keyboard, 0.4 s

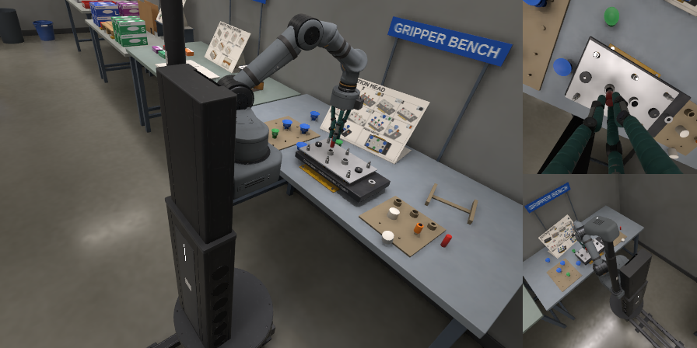R 347 595 1097, 0 100 0, 95 0 32, 17. Base. Camera 748, 5 59 80, 100 -8 0

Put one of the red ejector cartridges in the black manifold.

> a1 f6 x7
